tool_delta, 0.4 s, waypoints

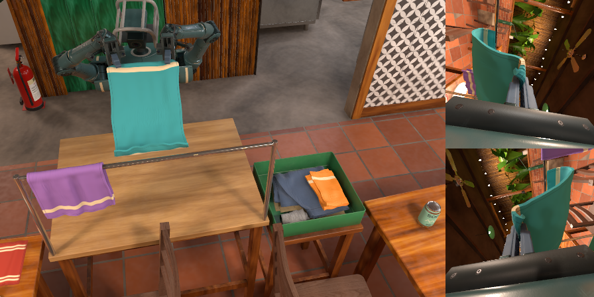R -369 844 1304, 39 3 -92, -2 100 3, 5. L -193 847 1340, 6 5 -100, 0 -100 -5, 5. Base. Camera 2242, 1 69 72, 100 -1 0

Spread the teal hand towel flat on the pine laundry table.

R501501501500500500495 L502498501500500500495 B444495505
